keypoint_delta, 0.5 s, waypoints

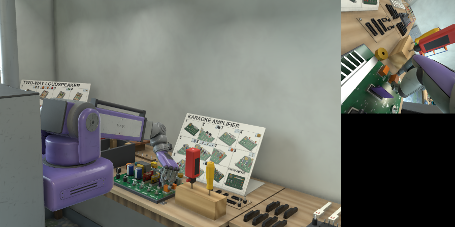R 0 600 1442, -20 95 -23, 72 -1 -70, 1, tips 16 32 122, 16 64 123, 7 33 70, -8 29 65, -17 31 56. Base. Camera 646, 1 21 98, 100 -3 0

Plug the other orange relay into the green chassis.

R500504500503500497497500503t501517494i502484496m500500500r500500498l500499502 B500500500
